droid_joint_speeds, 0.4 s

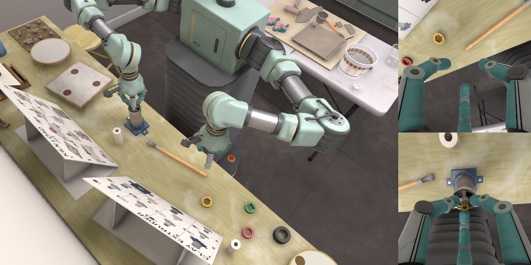R joints 104 23 -101 114 -110 95 6, 418 -55 145, 0 0 -100, -57 -82 0, 20, tips 0 -18 147, 16 9 147, -16 9 146. L joints 109 62 -98 122 -115 114 -63, 400 300 194, 0 0 -100, 8 -100 0, 52, tips 0 34 147, 29 -17 147, -30 -17 147. Torso joints 367. Base. Camera 807 523 989, -46 -32 -83, -68 73 10

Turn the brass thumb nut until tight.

[0.12, -0.03, -0.16, -0.01, 0.15, -0.18, -1.92, 0.86, 0.000, 0.000, 0.000, 0.000, 0.000, 0.000, 0.000, 0.000, 0.000, 0.00, 0.00, 0.00, 0.00, 0.00, 0.00, 0.00, 0.63, 0.000, 0.000, 0.000, 0.000, 0.000, 0.000, 0.000, 0.000, 0.000, 0.000, 0.000, 0.000, 0.000]
